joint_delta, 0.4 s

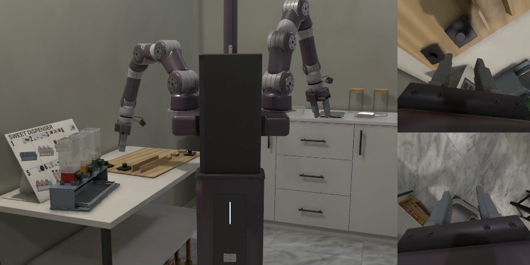R joints 40 7 18 132 -47 10 -130, 285 -413 290, 13 -28 -95, -71 -70 11, 48. L joints 45 38 44 72 -24 24 86, 336 521 120, -7 17 -98, -94 -33 1, 44. Torso joints 787. Base. Camera -1736 3 592, 98 7 -19, 7 -100 -1

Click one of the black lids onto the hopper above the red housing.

R501499501500499500500500 L478587517416454480589500 B500500500
